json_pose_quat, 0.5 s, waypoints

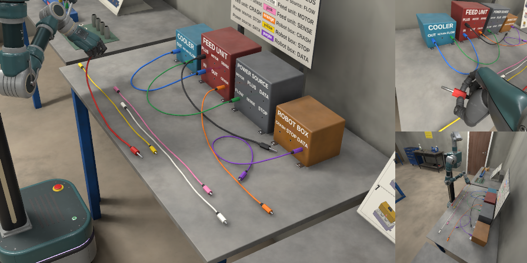R 335 -7 102, 29 32 -90, 64 -77 -7, 4, tips 17 34 106, 18 60 108, 6 45 63, -10 43 56, -22 42 51. Base. Camera -222 -1772 989, 40 72 -57, 87 -49 0
{"arm": {"position": [0.335, -0.007, 0.102], "rotation": [0.105, -0.920, -0.325, -0.194], "gripper": 0.004, "thumb": [0.017, 0.034, 0.106], "index": [0.018, 0.060, 0.108], "middle": [0.006, 0.045, 0.063], "ring": [-0.010, 0.043, 0.056], "little": [-0.022, 0.042, 0.051]}, "base": [0.000, 0.000, 0.000]}

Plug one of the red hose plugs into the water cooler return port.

{"arm": {"position": [0.508, -0.076, 0.071], "rotation": [0.066, -0.972, -0.070, -0.215], "gripper": 0.000, "thumb": [0.021, 0.057, 0.091], "index": [0.023, 0.036, 0.091], "middle": [0.006, 0.044, 0.063], "ring": [-0.010, 0.042, 0.056], "little": [-0.021, 0.042, 0.051]}}
